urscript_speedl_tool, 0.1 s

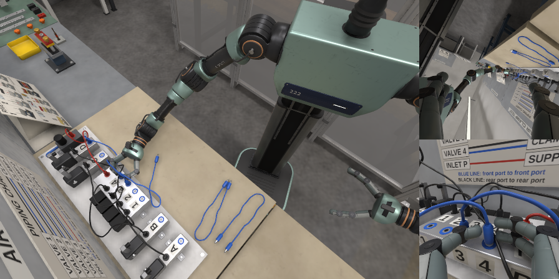R -349 880 343, -39 9 -92, -92 -5 39, 18, tips 0 -19 130, 12 15 131, -12 17 132. L 457 723 233, -75 35 57, -45 36 -82, 126, tips 0 75 145, 12 -74 147, -12 -74 147. Base. Camera 1780, 2 86 51, 100 -2 0

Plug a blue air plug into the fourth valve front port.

speedl(in_tool([0.000, 0.000, 0.000, 0.00, 0.00, 0.00]), a=5) # right
rq_move(228) # right
set_thumb([0.000, 0.000, 0.000]) # right
set_index([0.000, -0.017, 0.005]) # right
set_middle([0.000, -0.012, 0.005]) # right
speedl(in_tool([0.000, 0.000, 0.000, 0.00, 0.00, 0.00]), a=5) # left
rq_move(0) # left
set_thumb([0.000, 0.000, 0.000]) # left
set_index([0.000, 0.000, 0.000]) # left
set_middle([0.000, 0.000, 0.000]) # left
set_base([0.000, 0.000, 0.00])
